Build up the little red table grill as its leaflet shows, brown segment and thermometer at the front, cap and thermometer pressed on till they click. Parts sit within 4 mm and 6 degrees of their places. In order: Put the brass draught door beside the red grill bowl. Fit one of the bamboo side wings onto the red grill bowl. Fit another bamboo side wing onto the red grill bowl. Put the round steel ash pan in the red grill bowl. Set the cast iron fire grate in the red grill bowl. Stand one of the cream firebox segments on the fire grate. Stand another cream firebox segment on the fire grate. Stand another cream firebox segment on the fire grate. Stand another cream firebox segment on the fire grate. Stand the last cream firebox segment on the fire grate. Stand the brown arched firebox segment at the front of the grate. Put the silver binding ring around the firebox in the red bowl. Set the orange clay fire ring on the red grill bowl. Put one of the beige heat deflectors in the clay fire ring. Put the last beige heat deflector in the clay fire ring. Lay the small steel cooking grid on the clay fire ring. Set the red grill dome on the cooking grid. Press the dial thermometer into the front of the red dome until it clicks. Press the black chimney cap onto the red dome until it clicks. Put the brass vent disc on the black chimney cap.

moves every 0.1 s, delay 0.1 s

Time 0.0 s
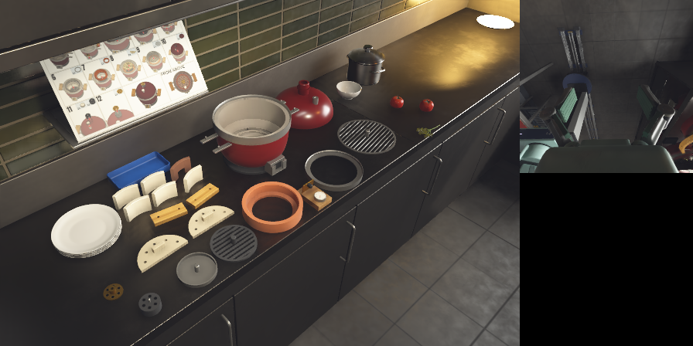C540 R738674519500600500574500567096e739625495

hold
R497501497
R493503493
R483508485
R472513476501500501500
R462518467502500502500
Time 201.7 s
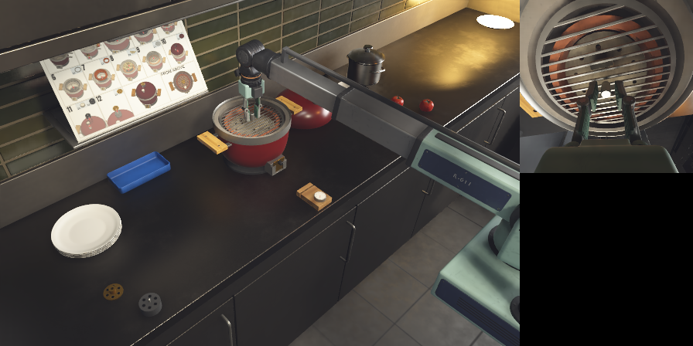C540 R492711574501600500585500552029e511657558

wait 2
R500495499
R500488500
R500479501
R502473503
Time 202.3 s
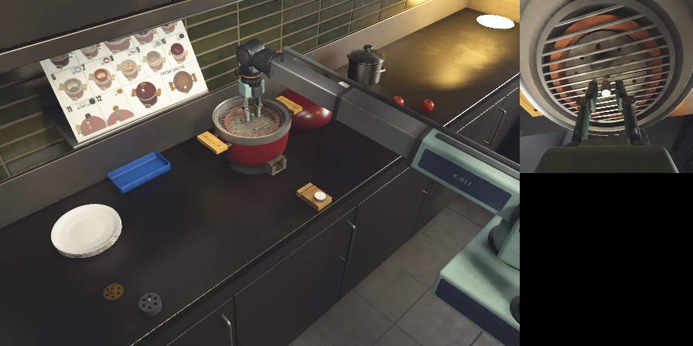C540 R492709574501600500585500552029e511655558

R509475513
R518480526500501500500
R528488540
R535495550500502501500
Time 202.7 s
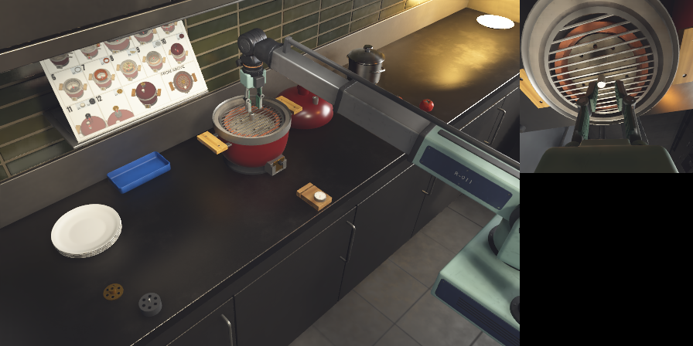C540 R496701579501600500585500552029e515648564

R539499556
R540502559500502500539
R541503560501502500500
R541505560
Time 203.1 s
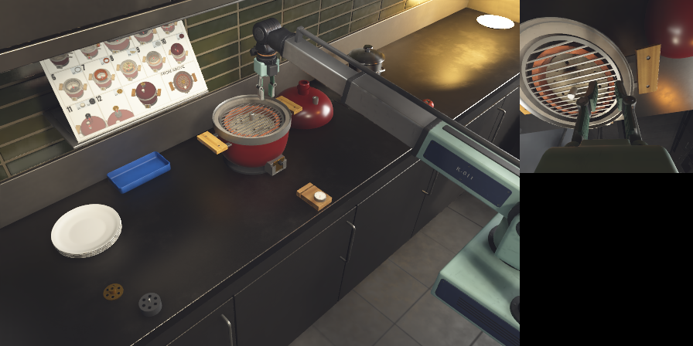C540 R508701597500600499586500550029e526648581

R542506559501502500500
R542506559500502500500
R541507559500502500500
R541508559500502500500
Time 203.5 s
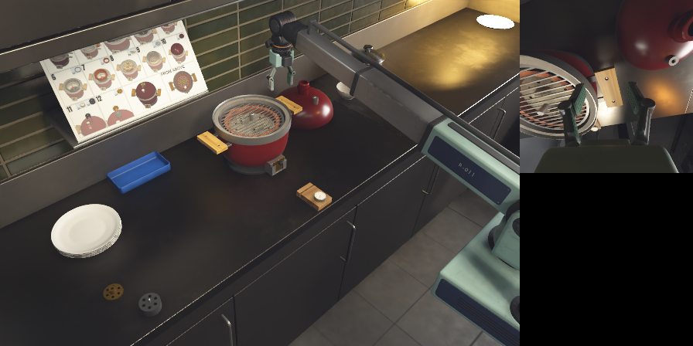C540 R520702614500600500587500549068e535649594

R541509559
R541510559501502500500
R539512556
R536515551501502500500
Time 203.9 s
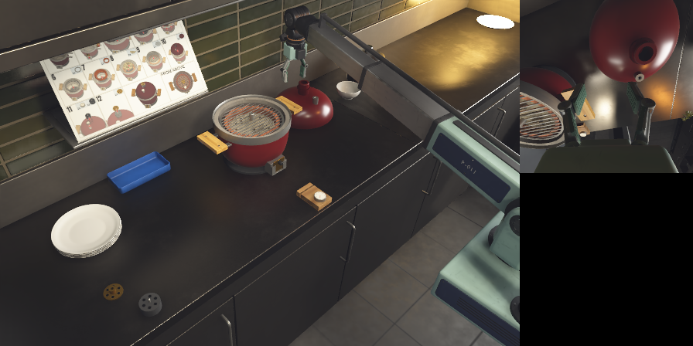C540 R533705633499600500588501547068e546651612

R528518539
R518519526
R509516514
R504511506
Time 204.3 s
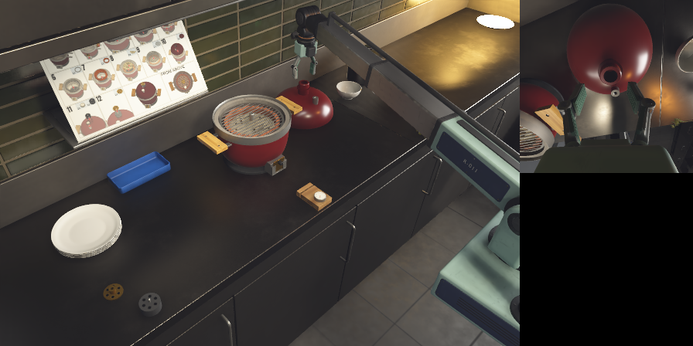C540 R542710647499600500589501546068e555656625

hold
hold
R500501500
hold
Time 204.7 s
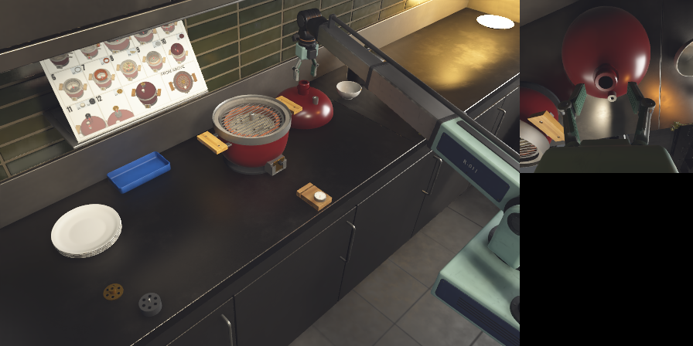C540 R543713649499600501589500546068e556658627

hold
R500504500
R499508499499500500500
R499516499
R499521499
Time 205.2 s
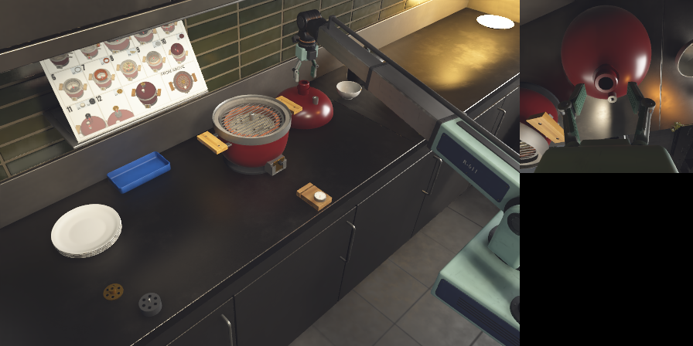C540 R543715649499600500589500546068e556659627

R500521499
R500517500
R500510500
hold
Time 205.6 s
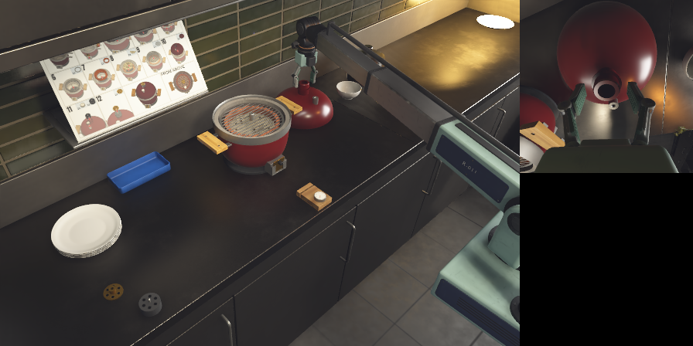C540 R543721648499600500589501546068e555665627

R500502500500501499500
R500501500500501499460
R500501500500500500460
R500500500500500500460
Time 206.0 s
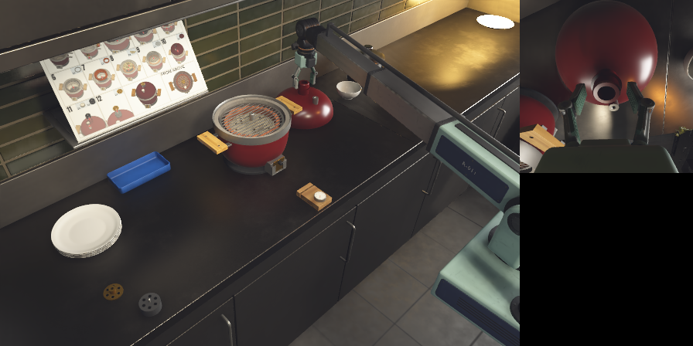C540 R543722648500600500589500545061e555666627

R500500500500500500460
R500500500500500500490
R500500500500500500490
R500500500500500500490
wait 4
R500496500
R500490500
R501479500
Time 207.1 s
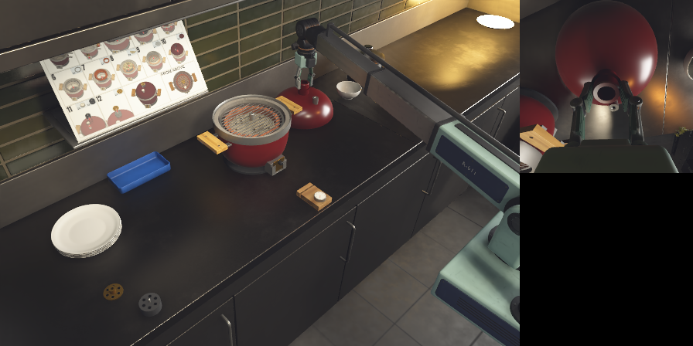C540 R543722648500600500589500545043e555666627

R502466499
R507448496
R512432493
R516426490
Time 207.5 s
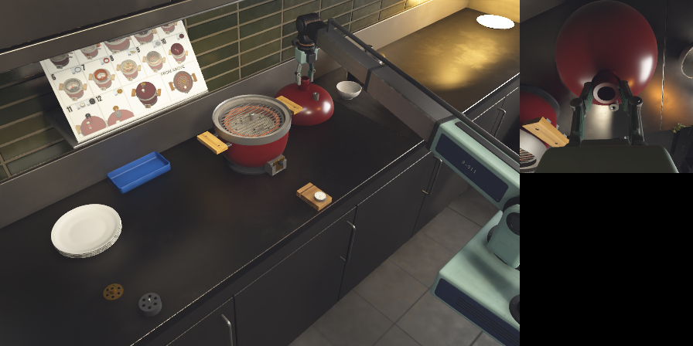C540 R544713648500600500589500545043e557655626

R518424487500499500500
R516427482
R511431477
R500438471
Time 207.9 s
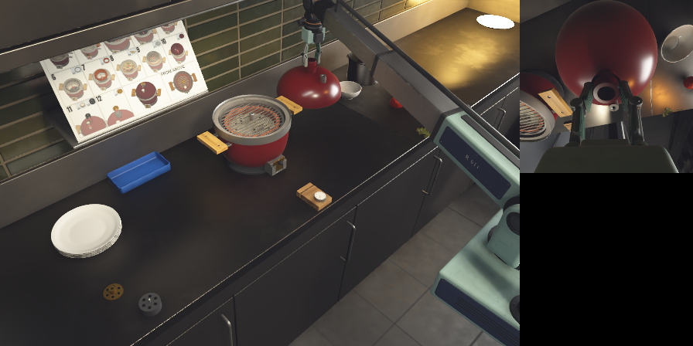C540 R549691644500600499589500546043e561636622

R489445465500499500500
R476453459
R466460454
R459467450500498501500
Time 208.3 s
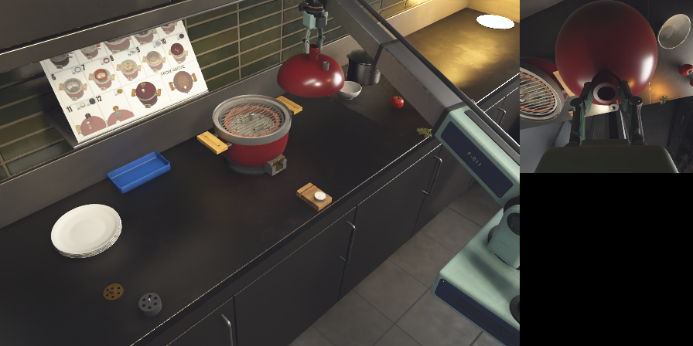C540 R545675633501600499589500546043e556623611

R454473448
R453478447
R452483446500499500500
R452486445500498500500
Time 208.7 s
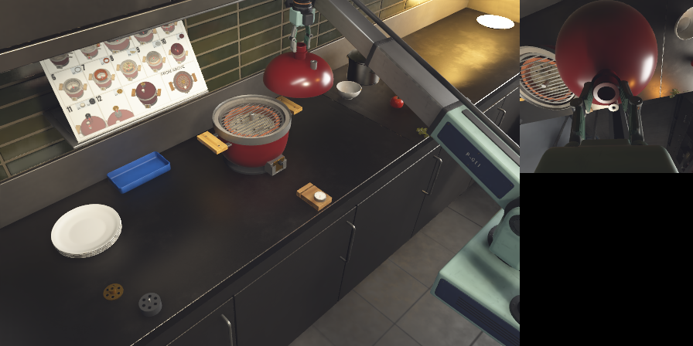C540 R533669619500600499588500547043e546618599

R452488445
R452489445
R453490445500498500500
R452492445
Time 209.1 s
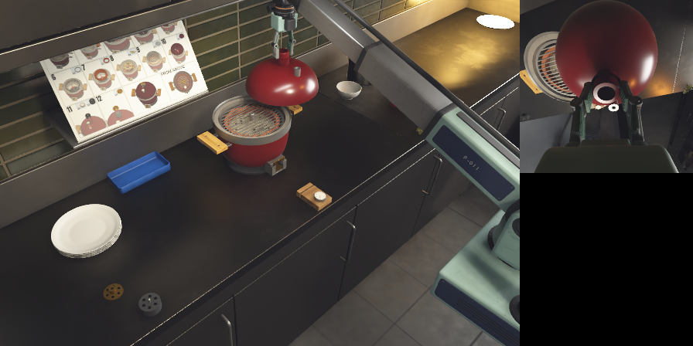C540 R517666602500600499587500549043e532617583

R453493446
R456495450
R461497456500499500500
R470500465
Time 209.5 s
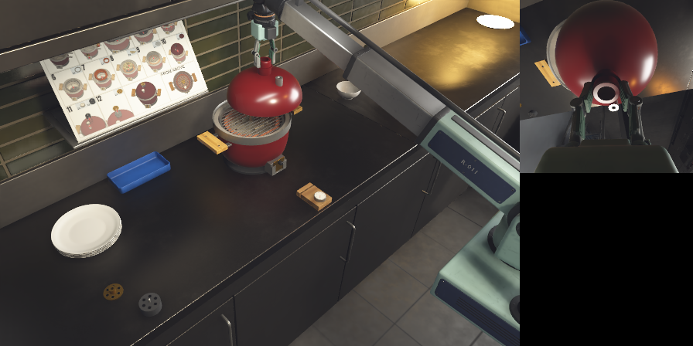C540 R500666583500600499587500550043e516617565

R478504474500499500500
R488508484
R495510492
R499508497
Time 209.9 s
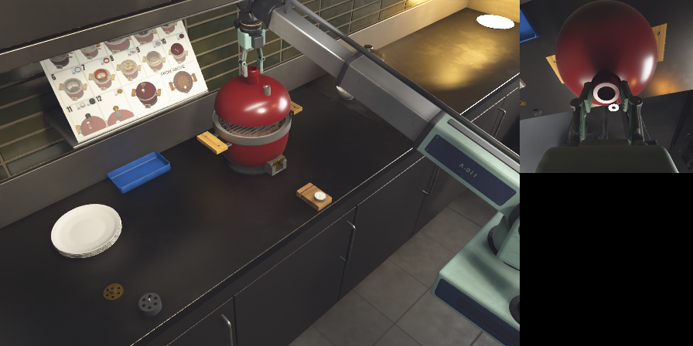C540 R493669575500600499586500550043e511619559

R500504499
R501500499
hold
hold
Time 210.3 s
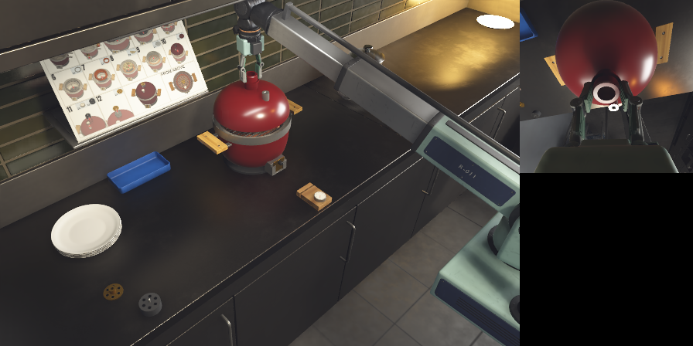C540 R492673574500600499586500551043e510623559

R501493499
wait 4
R502492498
hold
hold
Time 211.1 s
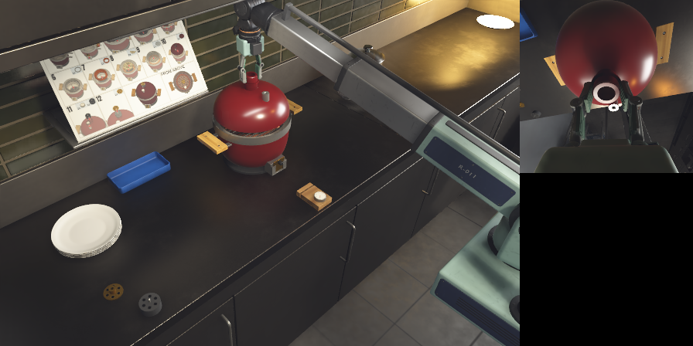C540 R492673574500600499586500551043e510623559

R502493498
hold
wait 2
R502495499
R502496499500499501500
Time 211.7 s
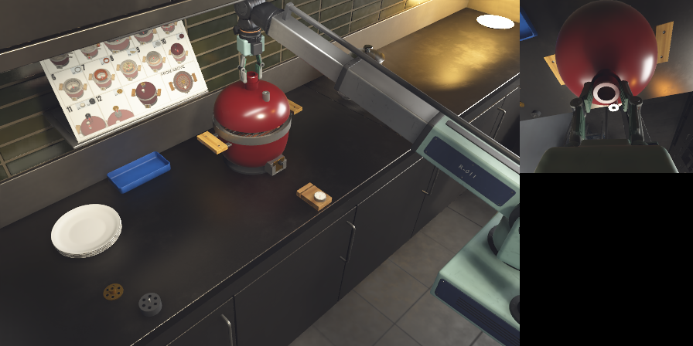C540 R492673574500600499586500551043e511622558

R502498499
R501499499
R501500499
R501501499
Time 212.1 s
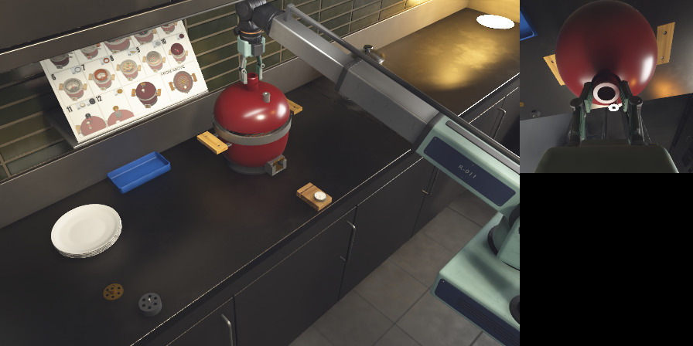C540 R492674574500600499586501551043e511624558

R501500499
R501500499
R501500499
R501500499
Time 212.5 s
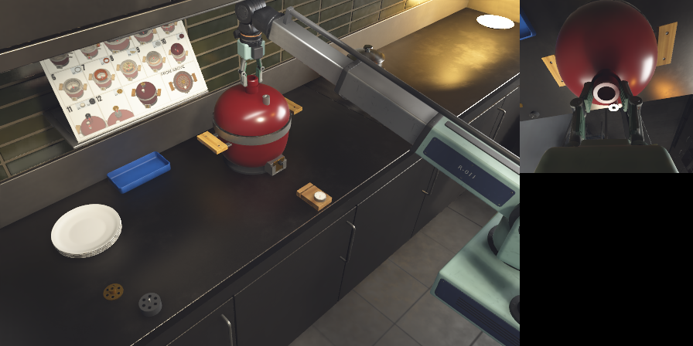C540 R492676574500600499586501551043e511626558

R501500499
R501500499
R501500499
R502500499
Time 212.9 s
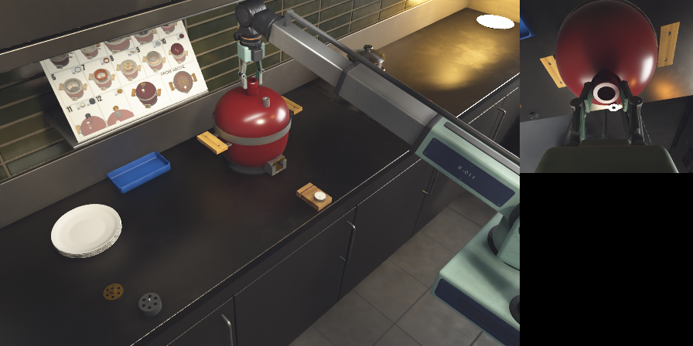C540 R492679574500600499586501551043e511628558

hold
R501494499
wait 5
R501499500500500500514
hold
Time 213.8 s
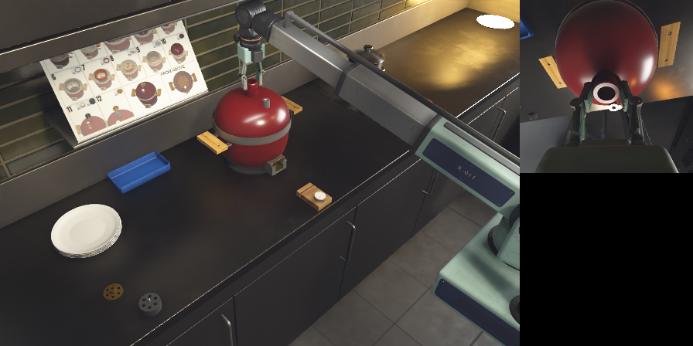C540 R492679574500600500586500551043e511628558

hold
hold
R500502500
R501496499
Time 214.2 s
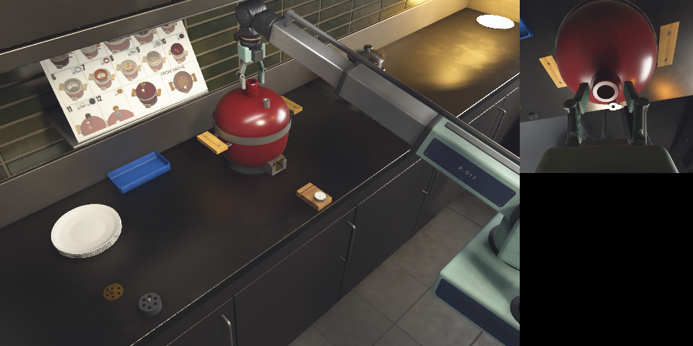C540 R493679574500600500586500551057e511628558

R501489499
R501482499
R501477498
R506481490500499500500
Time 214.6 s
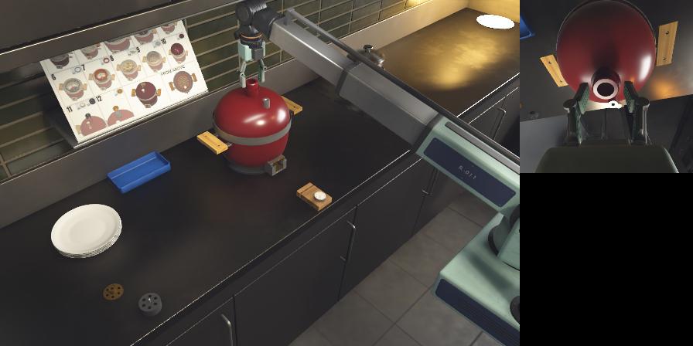C540 R493676574500600500586500551057e511626558

R513490480500498500500
R522504469500496500500
R530516460500495500500
R535526456500494500500
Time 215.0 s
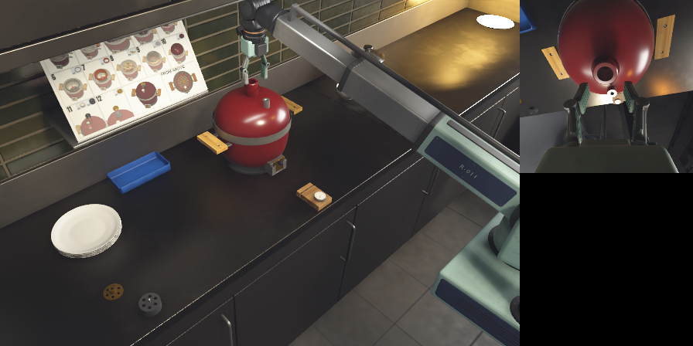C540 R496672569500600500585500553057e515622553

R538533454500494500503
R539537456500493500500
R539539457500493500500
R539541459500494500500
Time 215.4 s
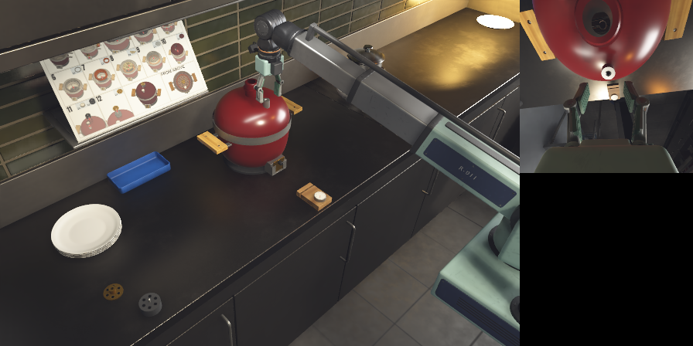C540 R508682554500600500581500559058e527631539

R539542460500494500500
R539543461500494500500
R539543461500494500500
R538544461500494500500
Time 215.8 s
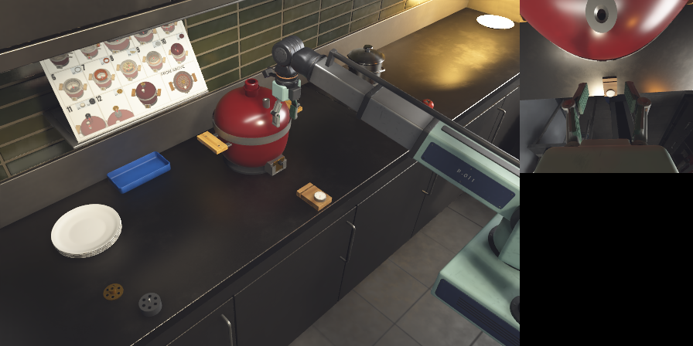C540 R522697540499600500576500565060e543647523

R537544461500494500500
R537545461500494500500
R537545461500494499500
R536546462500494499500
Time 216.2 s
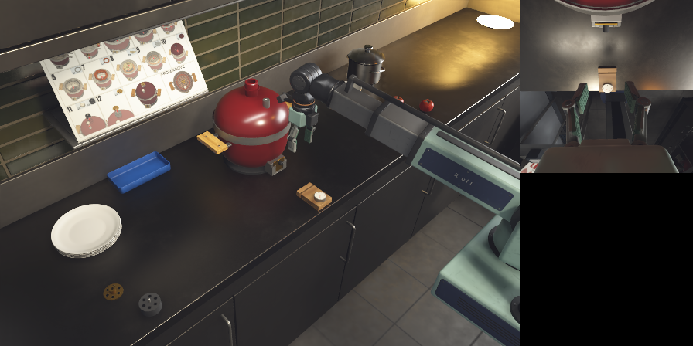C540 R533710529499600500572500569060e553657514

R534547463500494500500
R531548467500495500500
R526548472500496500500
R518542481
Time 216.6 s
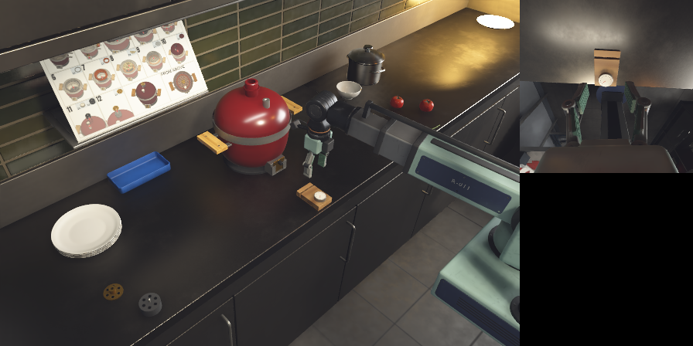C540 R545727516500600500567500574060e567674500

R511534489
R505523495
R502514498
hold
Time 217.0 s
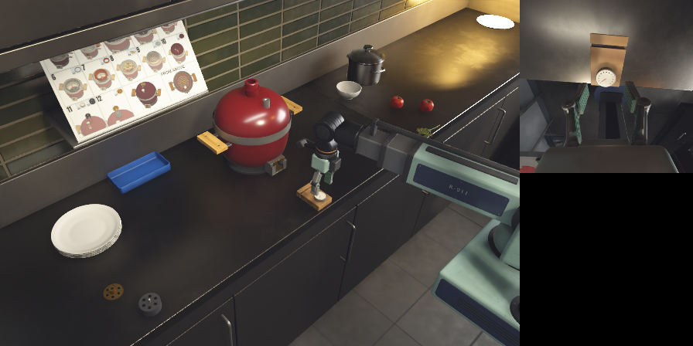C540 R549738512500600500566500575060e569681497

hold
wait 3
R500501500
R499501501
hold
